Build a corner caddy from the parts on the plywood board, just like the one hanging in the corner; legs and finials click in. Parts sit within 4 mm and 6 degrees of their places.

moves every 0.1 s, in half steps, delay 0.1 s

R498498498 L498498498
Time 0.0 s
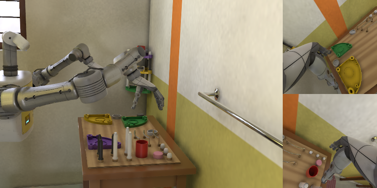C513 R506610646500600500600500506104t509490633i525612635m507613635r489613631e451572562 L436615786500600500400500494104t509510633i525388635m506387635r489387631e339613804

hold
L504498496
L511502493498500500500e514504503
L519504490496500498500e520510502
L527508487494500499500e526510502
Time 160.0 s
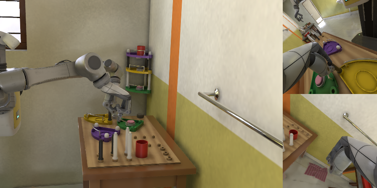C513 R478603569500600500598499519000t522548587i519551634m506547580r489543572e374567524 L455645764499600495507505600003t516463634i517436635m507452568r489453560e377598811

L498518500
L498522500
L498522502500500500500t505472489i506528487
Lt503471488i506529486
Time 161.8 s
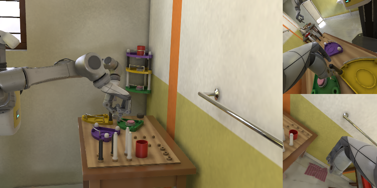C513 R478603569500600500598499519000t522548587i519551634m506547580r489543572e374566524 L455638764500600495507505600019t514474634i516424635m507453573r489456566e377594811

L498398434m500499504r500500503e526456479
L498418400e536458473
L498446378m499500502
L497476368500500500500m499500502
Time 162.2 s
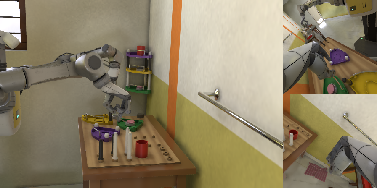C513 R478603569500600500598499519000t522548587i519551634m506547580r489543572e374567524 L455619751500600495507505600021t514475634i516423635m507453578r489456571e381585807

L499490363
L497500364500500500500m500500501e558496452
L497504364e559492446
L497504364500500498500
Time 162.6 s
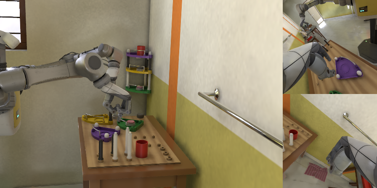C513 R478603569500600500598500519000t522548587i519551634m506547580r489543572e374566524 L455616723499600497507503600021t514475634i516423635m506453580r489456571e392584799

L497504362
L497506362e561494426
L499506363
L499504363
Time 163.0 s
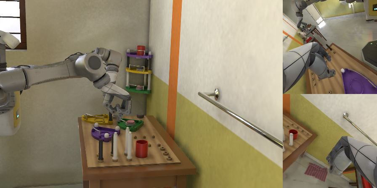C513 R478603569500600500598500519000t522548587i519551634m506547580r489543572e374567524 L455617694499600498507502600021t514475634i516423635m507453580r489456571e404582785

L497504364500498498500
L497506364e549492401
L497506364e544490393
L497508364e540494388
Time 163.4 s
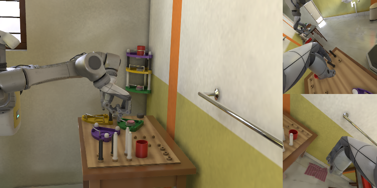C513 R478603569500600500598500519000t522548587i519551634m506547580r489543572e374567524 L456618666499600499507501600021t514475634i516423635m507453580r489456571e416580765

L499512365e533500384
L499526367e527508383
L499546380
L500566412
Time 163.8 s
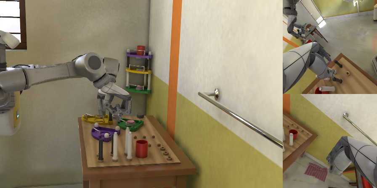C513 R478603569500600500598500519000t522548587i519551634m506547580r489543572e374566524 L456621637499600499507501600021t514475634i516423635m507453580r489456571e423578742

L499578448
L498568480500500498500
L498548496
L498524502
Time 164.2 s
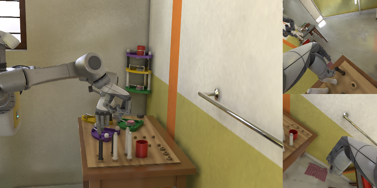C513 R478603569500600501598500519000t522548587i519551634m506547580r489543572e374567524 L456635624499600499507501600021t514475634i516423635m507453580r489456571e425586730

L498508502
hold
L498500502
hold
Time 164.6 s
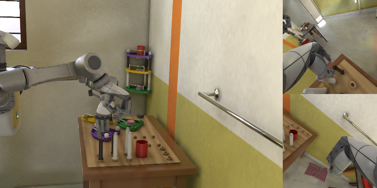C513 R478603569500600501598499519000t522548587i519551634m506547580r489543572e374567524 L456638624500600499507501600021t514475634i516423635m507453580r489456571e425588730

hold
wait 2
L498520502t500499500i500501500e500508498
L498540502t501496500i500505500
L498546502t501493500i500508500
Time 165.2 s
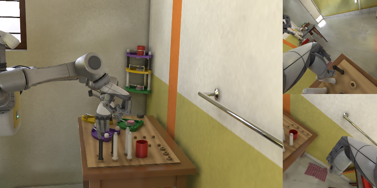C513 R478603569500600501598499519000t522548587i519551634m506547580r489543572e374567524 L456640624500600499507501600021t514475634i516423635m507453580r489456571e425588730

L498536502498500498500t501490500i500511500
L498520502t502490501i501511500
L498508502i500505500
Lt500501499
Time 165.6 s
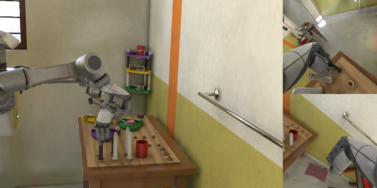C513 R478603569500600501598500519000t522548587i519551634m506547580r489543572e374567524 L456648624500600498507502600006t516465634i517434636m507453580r489456571e426593731

Lt501490495i502514495m500500498r500500499
Lt502478491i504524490m500500496r500500497
Lt503470487i506529486
Lt504469487i506529486m500500497r500500497
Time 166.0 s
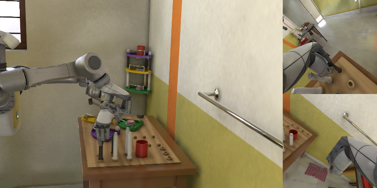C513 R478603569500600501598499519000t522548587i519551634m506547580r489543572e374567524 L456648624500600498507502600004t516465634i517437635m507453578r489456570e426593731

Lt504468487i506530486m500500497r500500497
L496496500t503469486i506530485m500500497r500500497
L496494500t503469486m500500497r500499497
L498492502t503469486m500500497r500499497
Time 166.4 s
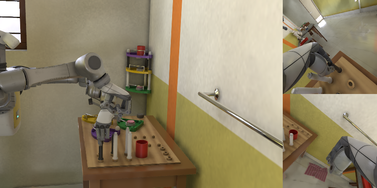C513 R478603569500600501598499519000t522548587i519551634m506547580r489543572e374567524 L456648624500600498507502600003t516464634i517437635m507453574r489456565e426593731

L498490502t503469487m500500497r500499497
L498486502t503469487m500500497r500499497
L496484500t503469487m500500497
L496484500t503470487m500499497r500499499
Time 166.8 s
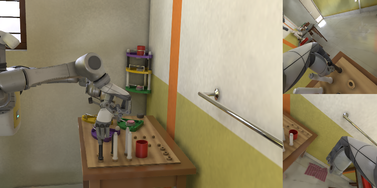C513 R478603569500600501598499519000t522548587i519551634m506547580r489543572e374567524 L456646624500600498507502600003t516464633i517437635m507453571r489455562e426592731

L498482502t503470487r500499499
L498476504t503470487i506529486
L497466506t503470487
L495446515t503470487e497470508
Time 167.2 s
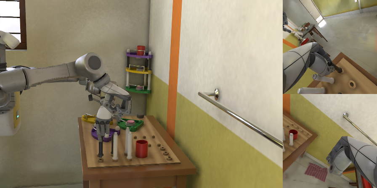C513 R478603569500600501598499519000t522548587i519551634m506547580r489543572e374567524 L456643624500600498507502600004t516464633i517437635m507452568r489454560e425591731

L497426530t503470487e496458518
L494416563t503470487e491454549
L491420595t503470487e485462578
L491440619t503470487e479478598
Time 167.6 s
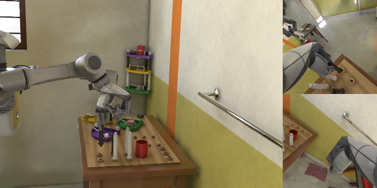C513 R478603569500600501598499519000t522548587i519551634m506547580r489543572e374567524 L455629631501600498507502600004t516464633i517437635m507452568r489454560e424583737

L490460631t503470487e474492605
L491480637t503470487e466502610
L491488637t503470487e462508604
L489496640t503470487e456514603
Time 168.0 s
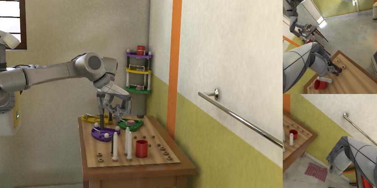C513 R478603569500600501598499519000t522548587i519551634m506547580r489543572e374567524 L454620656501600497507503600004t516464633i517437635m507452568r489454560e418579760

L489496638t503470487e449510597
L489496640t503470487
L491496639t503470487
L491498639t503470487
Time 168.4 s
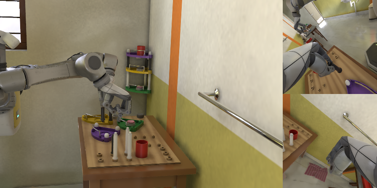C513 R478603569500600501598499519000t522548587i519551634m506547580r489543572e374567524 L452619685501600497507503600004t516464633i517437635m507452568r489454560e407581782

L489498640t503470487e435506573
L489496640t503470487e434498565
L491494639t503470487
L491496639t503470487
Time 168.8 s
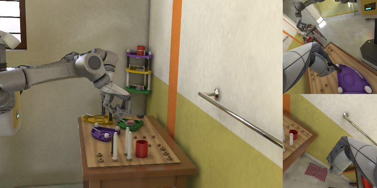C513 R478603569500600501598499519000t522548587i519551634m506547580r489543572e374567524 L450618713501600497507503600004t516464633i517437635m507452568r489454560e392583798

L491498639t503470487
L489498640t503470487e443500538
L489496640502500502500t503470487e449496531
L489498640t503470487e456494524
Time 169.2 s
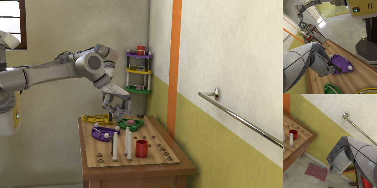C513 R478603569500600501598499519000t522548587i519551634m506547580r489543572e374567524 L449618741501600497507503600004t516464633i517437635m507452568r489454560e379584808

L491500639t503470487
L491508639t503470487
L491520635t503470487
L492544627t503470487
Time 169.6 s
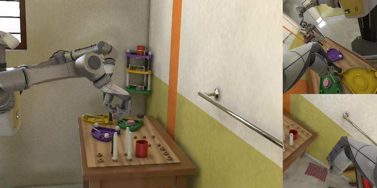C513 R478603569500600501598499519000t522548587i519551634m506547580r489543572e374567524 L447618770501600497507503600004t516464633i517437635m507452568r489454560e369584813

L493566613t503470487e489520507
L494582581t503470487
L495586549t503470487
L496572522t503470487
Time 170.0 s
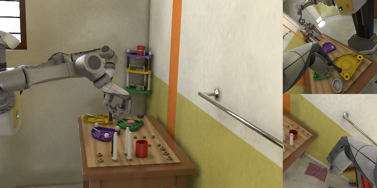C513 R478603570500600500598499519000t522548587i519551634m506547580r489543572e374567524 L446630792500600497507503600004t516464633i517437635m507452568r489454560e365588816

L497546508t503470487
L498522500t503470487
L498508498t503470487
Lt503470487
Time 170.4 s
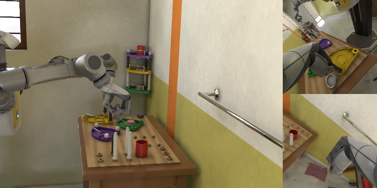C513 R478603570500600500598499519000t522548587i519551634m506547580r489543572e374567524 L445641795500600498507502600004t516464633i517437635m507452568r489454560e365592816

Lt503470487
Lt503470487
Lt503470487
L498498500t503470487
Lt503470487
Lt503470487
L500498500t503470487
L502500498t503470487
L502502498t503470487
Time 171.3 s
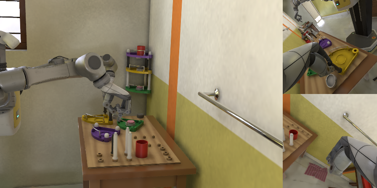C513 R478603569500600500598499519000t522548587i519551634m506547580r489543572e374567524 L445641795500600498507502600004t516464633i517437635m507452568r489454560e365593816

L500504498t503470487
L498506500t503470487
L498506500t503470487
L498504500t503470487
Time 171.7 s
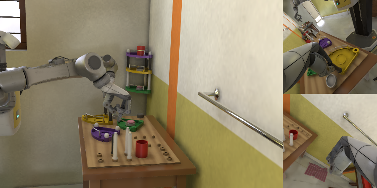C513 R478603569500600500598499519000t522548587i519551634m506547580r489543572e374567524 L446642795500600498507502600004t516464633i517437635m507452568r489454560e365593816

L498504500t503470487
Lt503470487
L498502498t503470487
Lt503470487
